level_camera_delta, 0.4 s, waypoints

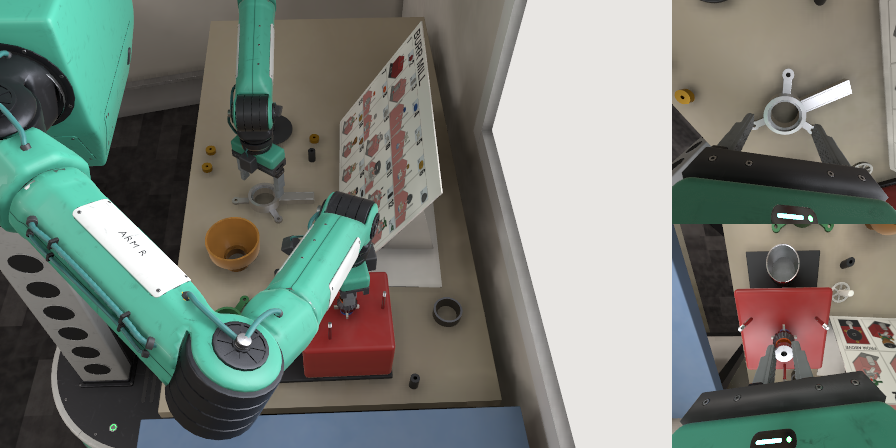R 23 960 584, 0 100 0, -21 0 98, 23. L -162 1083 943, -1 100 -1, 83 0 -55, 86. Base. Camera 1887, 0 79 61, 100 0 0

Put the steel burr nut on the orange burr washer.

R500500500500597500491 L500500499 B500500500
